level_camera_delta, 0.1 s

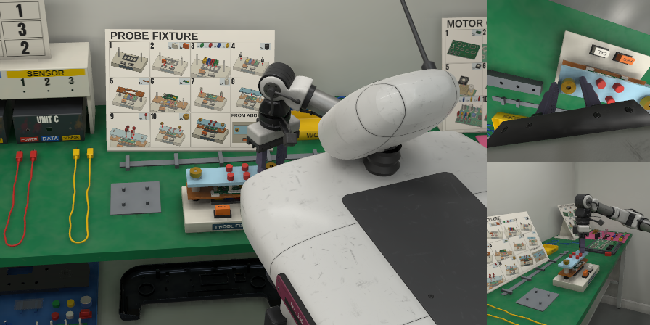R 95 1094 1463, 0 100 1, -82 0 -57, 41. Camera 1205, 2 60 80, 100 -3 0

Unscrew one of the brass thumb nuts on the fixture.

R500500500500529500500
